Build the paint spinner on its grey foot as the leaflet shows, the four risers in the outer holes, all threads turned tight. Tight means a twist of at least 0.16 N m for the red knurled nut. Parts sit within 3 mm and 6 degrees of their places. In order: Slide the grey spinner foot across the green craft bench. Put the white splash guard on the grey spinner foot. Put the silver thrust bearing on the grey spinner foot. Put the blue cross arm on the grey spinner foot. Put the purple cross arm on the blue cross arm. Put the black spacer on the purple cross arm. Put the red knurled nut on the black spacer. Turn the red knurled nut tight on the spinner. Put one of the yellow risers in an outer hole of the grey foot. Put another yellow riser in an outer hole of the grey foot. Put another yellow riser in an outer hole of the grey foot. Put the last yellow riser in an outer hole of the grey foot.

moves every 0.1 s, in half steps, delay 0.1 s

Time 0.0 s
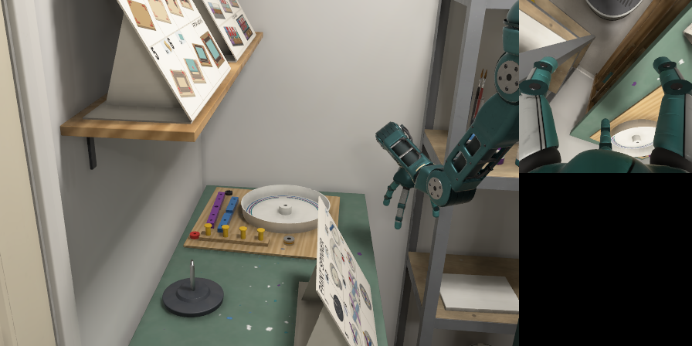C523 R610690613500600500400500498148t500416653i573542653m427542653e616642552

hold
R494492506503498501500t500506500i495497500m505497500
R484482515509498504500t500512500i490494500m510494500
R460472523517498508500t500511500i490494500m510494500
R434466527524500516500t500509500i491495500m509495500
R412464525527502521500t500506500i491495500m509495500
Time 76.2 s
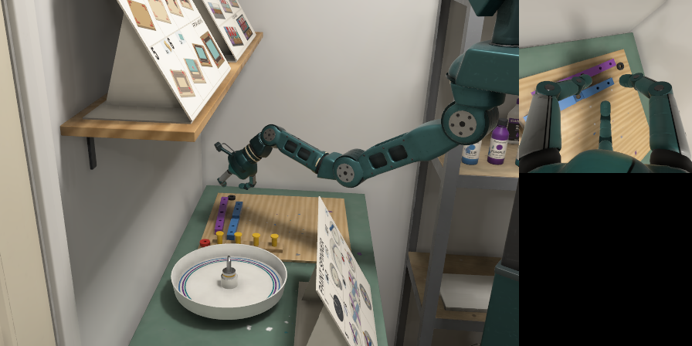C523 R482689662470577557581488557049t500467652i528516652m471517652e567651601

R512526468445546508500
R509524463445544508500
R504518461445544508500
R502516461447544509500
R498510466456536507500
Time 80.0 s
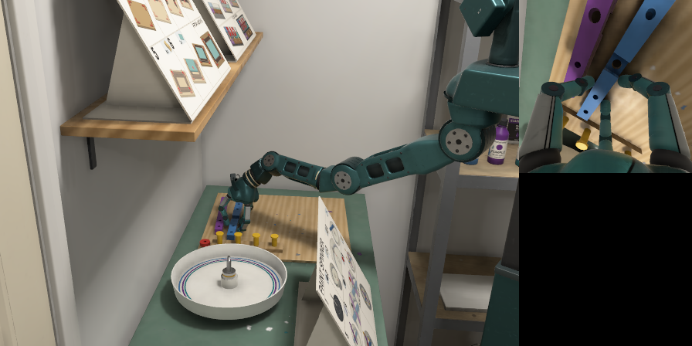C523 R485719646479598502598521493039t500474654i525514652m475514652e566659604

Rt500509501
Rt500508501m502499500
Rt500509500m503498500
R500502500498500499500t500513498i498499500m504498500
Rt500519494m505497499
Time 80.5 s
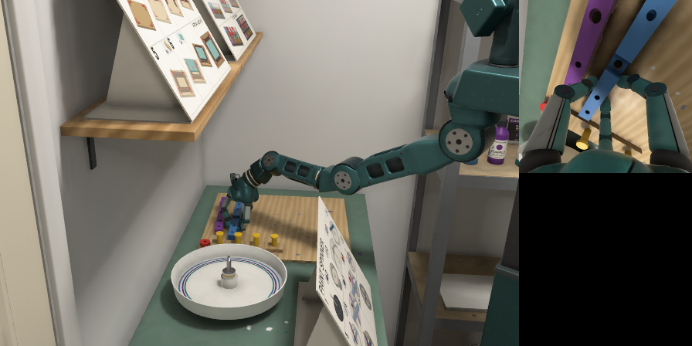C523 R485719646479598502598521493036t500477658i524514653m475514653e566659604

Rt500523490i497498500
Rt500524489i496498499m507496497
hold
R500502500t500517493i499499499m501499499
R500496500t500520491i498499499e500494500
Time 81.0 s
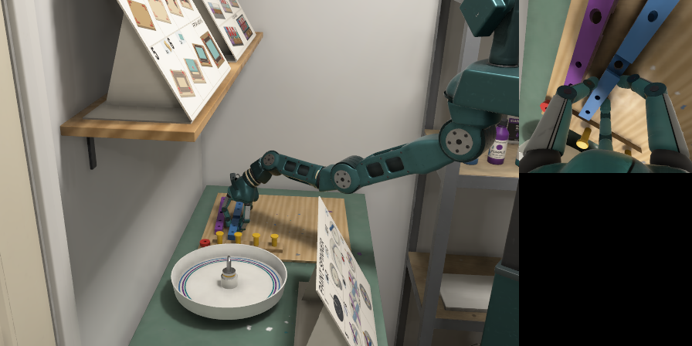C523 R485719646479598501598521494035t500479658i525514653m475514653e566658605

R500486500i497498498e500484500
R500472500e500470500
R500458500i494497497m503498499e500462500
R500446500i493496497e503462499
R500448500e503464499
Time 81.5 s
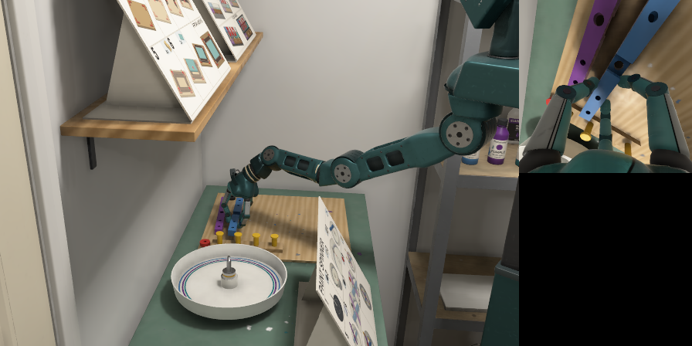C523 R485714646480598501598520493036t500480657i525515653m474515653e566653605

R500454500e503464499
R500462500e500462500
R500462500e500462500
R500460500e500462500
R500460500e500462500
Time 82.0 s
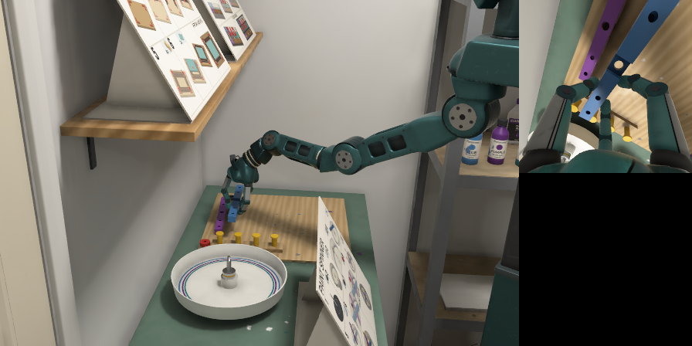C523 R485702646480598501598520493036t500480657i525515653m474515653e566643605

R500462500e500462500
R500462500e500462500
R500460500e501462498
R500462500e501462498
R500464500e500462500
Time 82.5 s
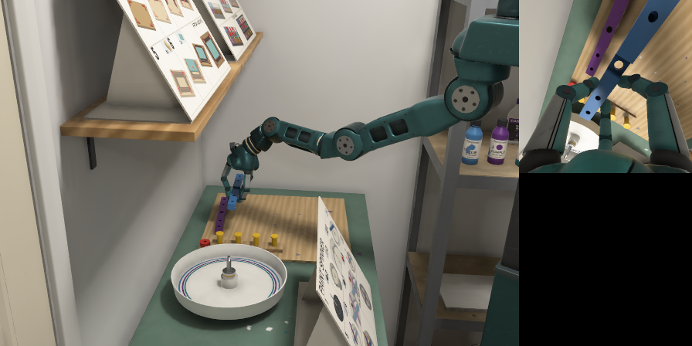C523 R485692646479598501598521493036t500480657i525515653m474515653e566633605

R500462500e501464498
R500462500e501464498
R500464500e501464498
R500464500e501464498
R500464500e501464498
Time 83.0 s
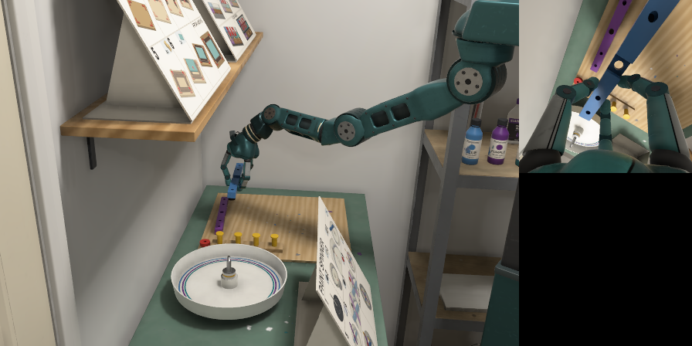C523 R485682646479598501598521493036t500480657i525515653m474515653e566623605

R502464501e501462498
R503470499e500458500
R500482500e500468500
Re500486500
hold
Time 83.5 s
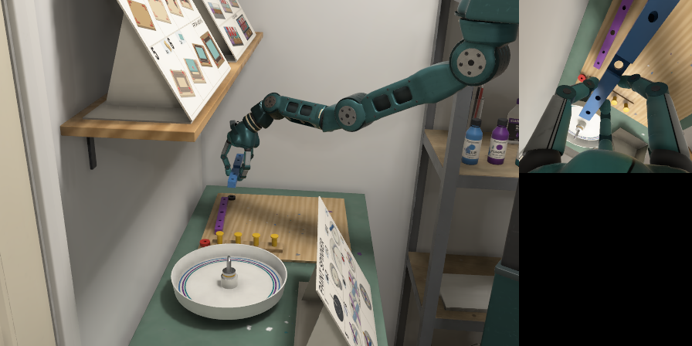C523 R485675646479598501598521493036t500480657i525515653m474515653e566613605

hold
hold
hold
R502488486502494501500
R506480468502486501500
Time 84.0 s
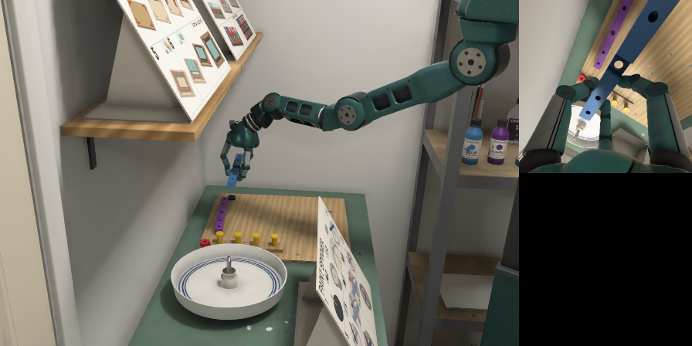C523 R485674646479598501598521494036t500480657i525515653m474515653e566614604

R509486438500476500500
R512494414500466500500
R515502398500458500500
R515506391500456500500
R513512391499456497500
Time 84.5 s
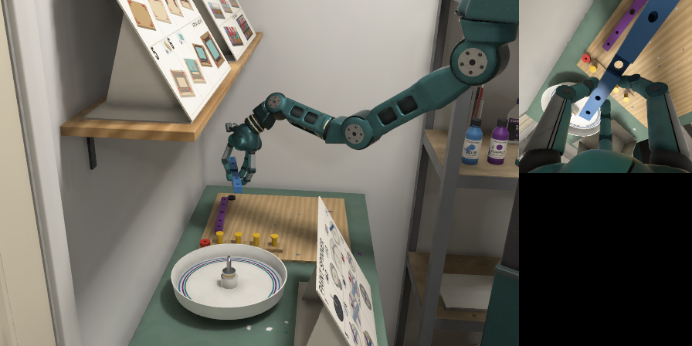C523 R487672629479598497596521517036t500480657i525515652m474515653e570624597

R513516391499456497500
R513518391498456499500
R515518391498456499500
R514518393500456500500
R514520393500456500500
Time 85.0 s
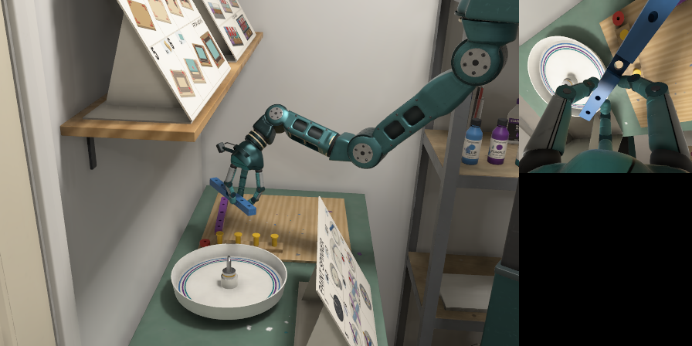C523 R490676600483598489582520554036t500480657i525515652m474515653e573632586

R514522393498456499500
R512524395498456499500
R512524395500456500500
R512524399500458500500
R511522416498466499500
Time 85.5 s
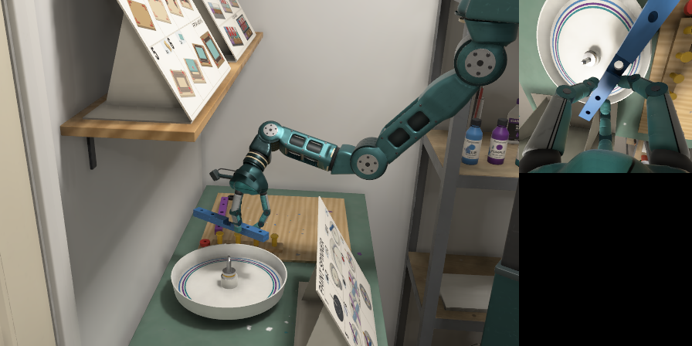C523 R494683569489598483551520584036t500480657i525515652m474515653e572635574

R509518438498476499500
R504510466500486500500
R502504486499494502500
hold
hold
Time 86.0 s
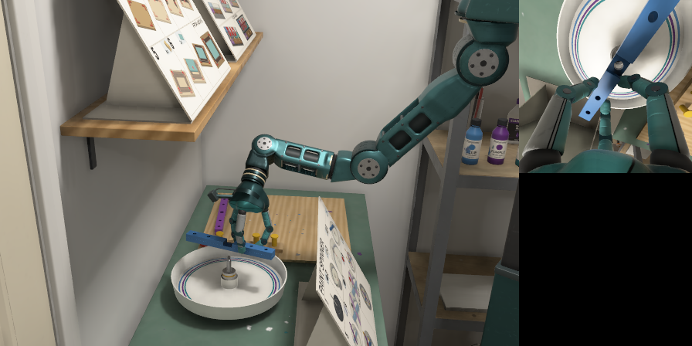C523 R495687557492598481537520591036t500480657i525515652m474515653e571635571

hold
R500500500
hold
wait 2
R498510499505500497500
R497520497509500497500
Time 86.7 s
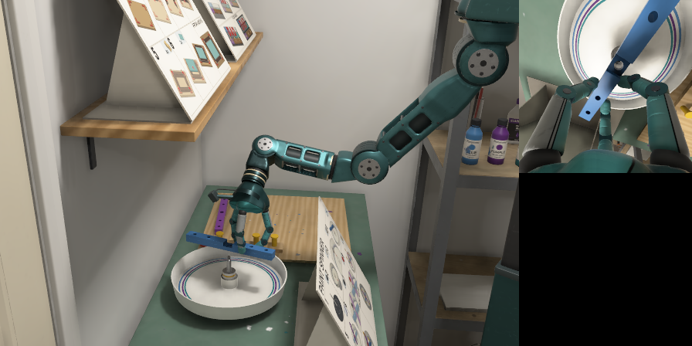C523 R496687557492598481537521591036t500480657i525515652m474515653e571635571

R497524497509500499500
R499522497504500499500
R500520500
R502520501
R502532501
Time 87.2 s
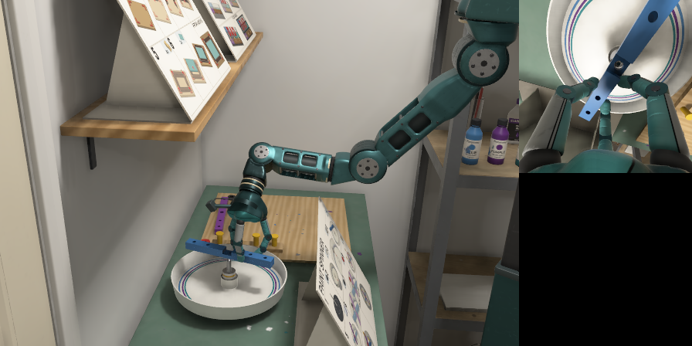C523 R495693557494599486537515592036t500480657i525515652m474515653e570634570

R500540500
R500536500
R500528500
R500518500
R500508500
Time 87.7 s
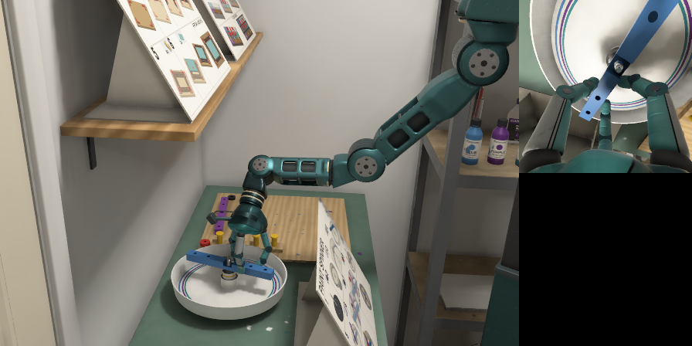C523 R495701557494599486537515592036t500480657i525515652m474515653e569633570

R500502500
hold
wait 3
Rt500510496i499500500m502499499
Rt500501500m501500500
Rt500499500i501501500m499501500
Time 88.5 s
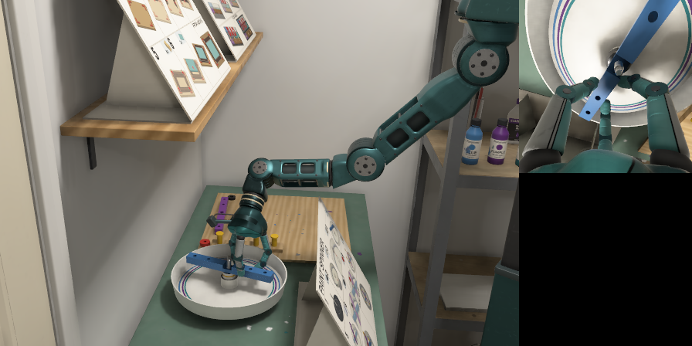C523 R495703557494599486537515592036t500479657i525515653m474515653e568633570

R500500500t500499500i502501500m498501500
Rt500499499i503502500m497502500
Rt500498499i503502500m497502500
Rt500492497i508505500m493504500
Rt500488496i510506500m492505500
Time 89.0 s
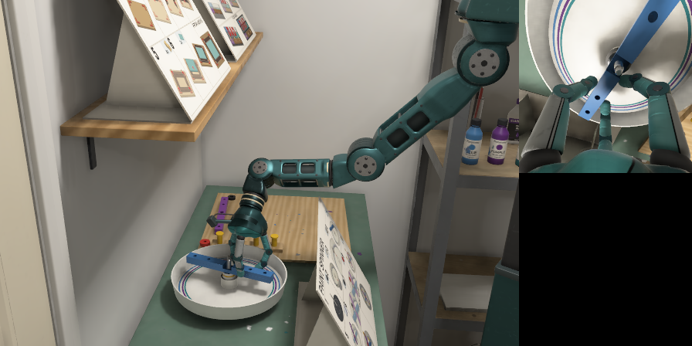C523 R495703557494599486537515592042t500476657i528516653m472516653e568633570

Rt500492497i507504500m495503500
Rt500497498i502501500m499500499
Rt500501499i498499500m503498499
Ri496498500m504498500
Rt500501500i496497500m504498500
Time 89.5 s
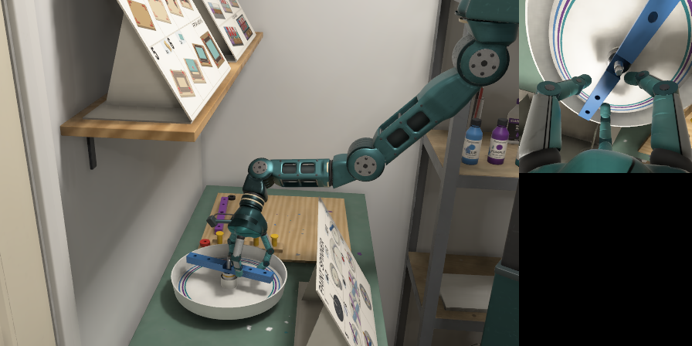C523 R495703557494599486537515592057t500467653i535520653m467519652e568633570

Rt500501500i495497500m504498500
Ri496497500m504498500
R501490503t500499500m502499500
R502474507500502500500t500499500
R504452520500510500500
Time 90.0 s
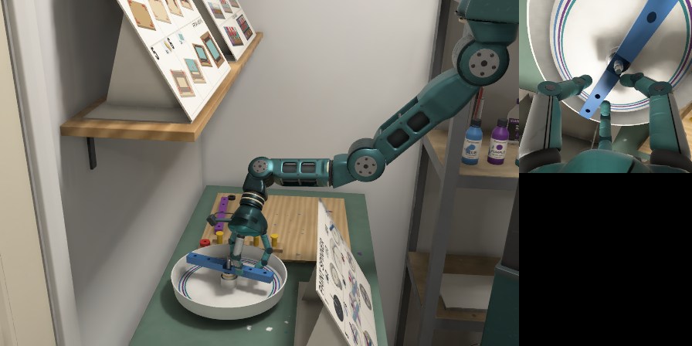C523 R495701557494599486537515592049t500468653i529517653m472516653e569633570

R508432536500518500500
R512418550500526500500
R513414560498532499500
R514416569497534501500
R515420574498536499500
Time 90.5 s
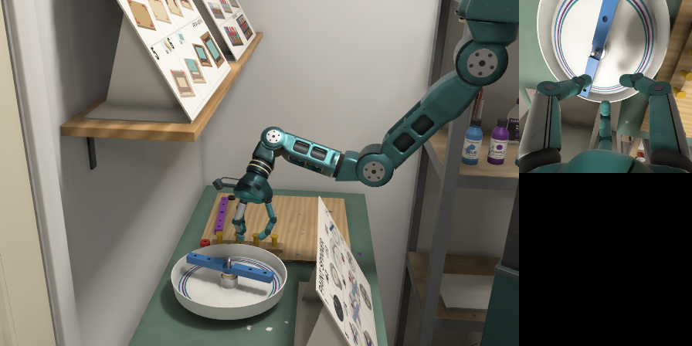C523 R498682569490599487556516581049t500467653i529517653m472516653e575638573

R515420574500538500500
R512420575500540500500
R514424578499540502500
R516424578499540502500
R517426581500540500500
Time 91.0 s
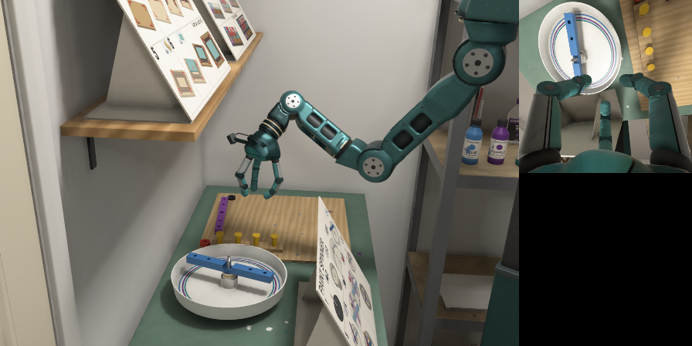C523 R501661589484598490580518557049t500467653i529517653m472516653e578638580

R515426580498542499500
R515426580497542501500
R516428583499542502500
R515432580500542500500
R514436576500540500500
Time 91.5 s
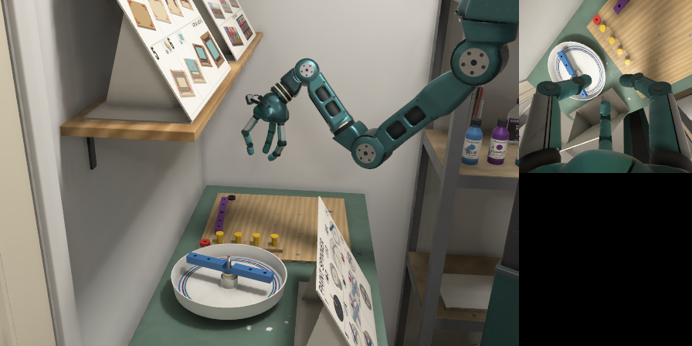C523 R506641611480598495596520522049t500467653i529517653m472516653e576633590

R513450565500532500500
R511466547500524500500
R504484526500514500500
R501494511502506501500
hold
